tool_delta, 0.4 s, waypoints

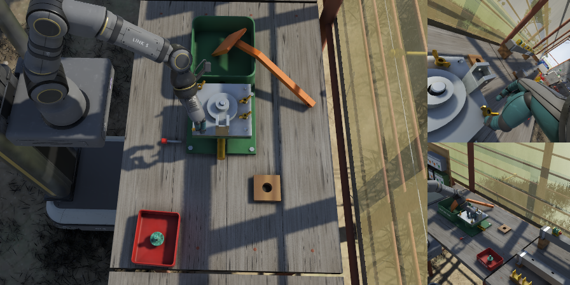R -46 1084 517, 1 100 0, 33 0 -94, 24, tips 13 15 104, 13 64 105, 5 38 58. Base. Camera 1224, 0 92 39, 100 0 0

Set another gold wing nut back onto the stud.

R581506443500500513501t500499500i500501500m500500504 B500500500
